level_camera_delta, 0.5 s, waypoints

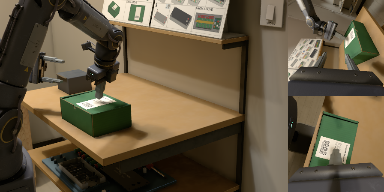R -162 401 1302, -22 93 31, 57 -13 81, 0. L -308 341 1399, 94 11 -31, -15 98 -11, 60. Base. Camera 1287, -1 30 95, 100 3 0

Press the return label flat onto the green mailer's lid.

R493512495500500500500 L497496507500500499500 B500500500
